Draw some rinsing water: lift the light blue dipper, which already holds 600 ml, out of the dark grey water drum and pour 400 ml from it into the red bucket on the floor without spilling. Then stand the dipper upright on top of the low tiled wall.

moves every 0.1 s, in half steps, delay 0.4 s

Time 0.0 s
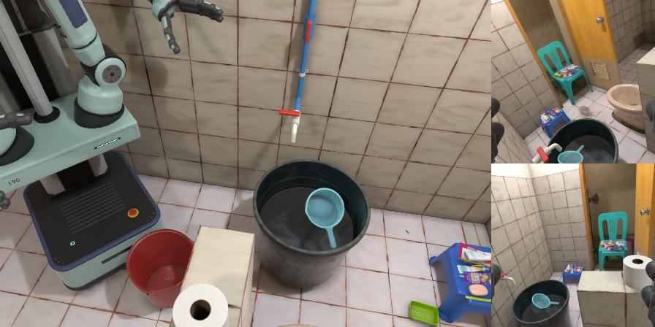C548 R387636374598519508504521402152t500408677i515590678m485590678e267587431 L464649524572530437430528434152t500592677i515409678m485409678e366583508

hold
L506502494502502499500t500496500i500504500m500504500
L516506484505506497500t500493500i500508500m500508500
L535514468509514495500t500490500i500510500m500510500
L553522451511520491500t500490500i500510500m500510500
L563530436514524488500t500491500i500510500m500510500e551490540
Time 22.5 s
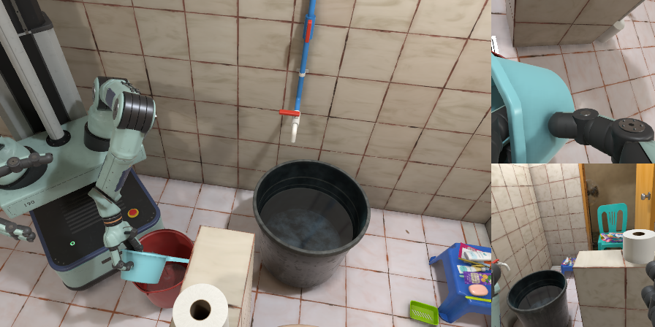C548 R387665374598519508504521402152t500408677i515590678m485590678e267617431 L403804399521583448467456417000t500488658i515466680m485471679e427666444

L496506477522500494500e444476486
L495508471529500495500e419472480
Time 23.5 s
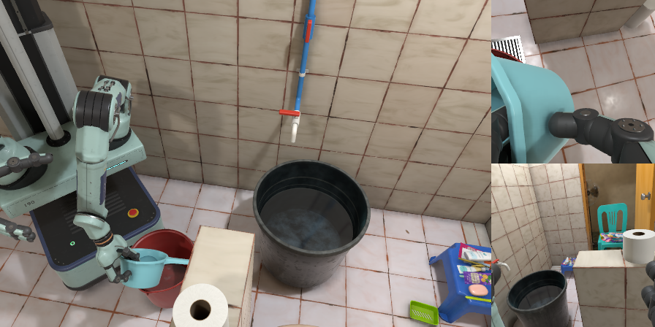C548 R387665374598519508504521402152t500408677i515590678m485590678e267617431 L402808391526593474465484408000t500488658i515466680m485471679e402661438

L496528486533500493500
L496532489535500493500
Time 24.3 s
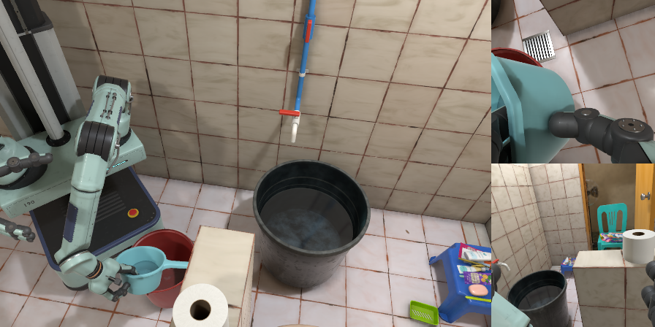C548 R387665374598519508504521402152t500408677i515590678m485590678e267617431 L401817386533594509465521409000t500489658i515466680m485472679e402682428

hold
hold
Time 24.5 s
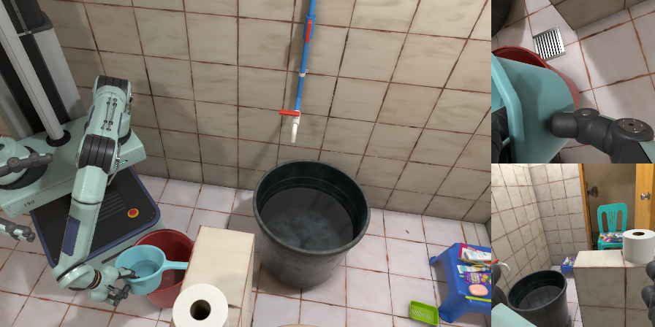C548 R387665374598519508504521402152t500408677i515590678m485590678e267617431 L401821386535591520466533412000t500488658i515466680m485472679e400691426

hold
L503484498503496501500
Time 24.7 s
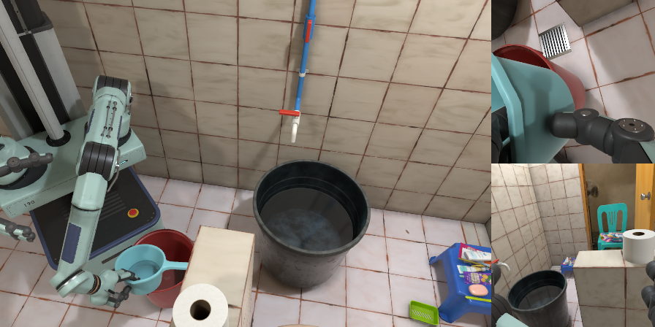C548 R387665374598519508504521402152t500408677i515590678m485590678e267617431 L401823386536590525466538414000t500488658i515466680m485472679e399696425

L509464499503492505500e535488508
L519438501504490507500e552466518
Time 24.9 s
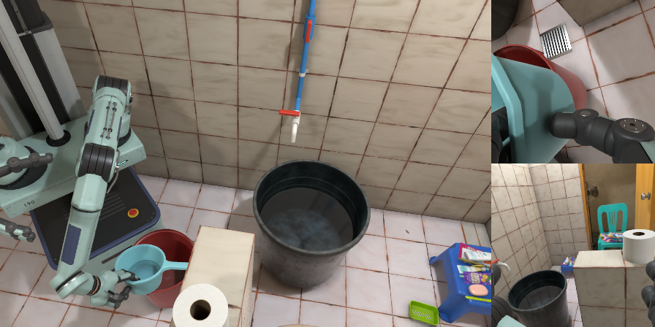C548 R387665374598519508504521402152t500408677i515590678m485590678e267617431 L401823386536590526466538414000t500488658i515466680m485472679e399696425

L533420504505494504500e553450525
L541406511504502502500e545434527
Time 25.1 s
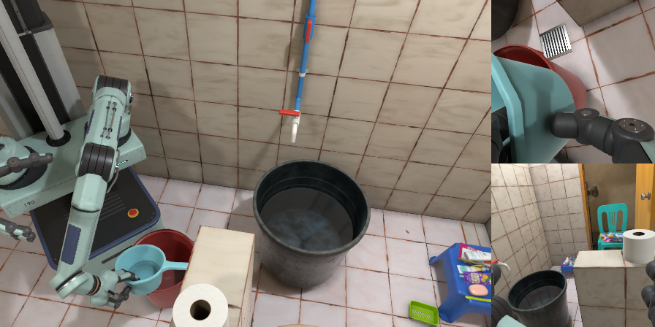C548 R387665374598519508504521402152t500408677i515590678m485590678e267617431 L401823386536590526466538414000t500489658i515466680m485472679e399696425

L548402516505510501500e541424534
L553400520505516501500e537418541
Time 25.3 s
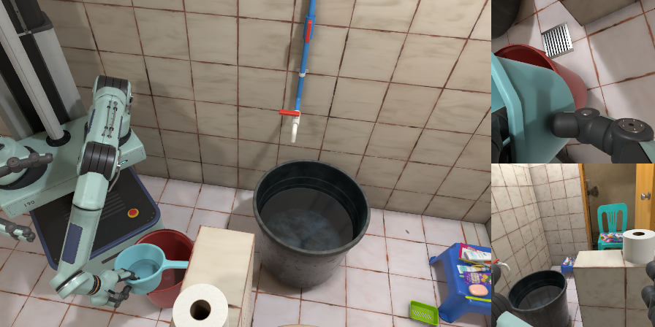C548 R387665374598519508504521402152t500408677i515590678m485590678e267617431 L402820386534590527468538413000t500489658i515466680m485472679e402694425

L552400523504518500500e538420545
L553400525504518500500e535424549
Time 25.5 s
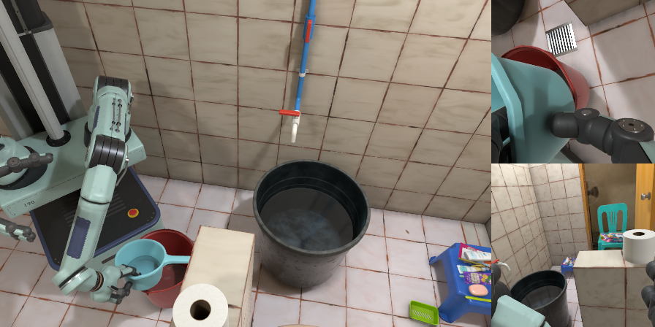C548 R387665374598519508504521402152t500408677i515590678m485590678e267617431 L405812386531591528469538413000t500489658i515466680m485472679e408689428

L555400524506520499500
L556402525505520497500
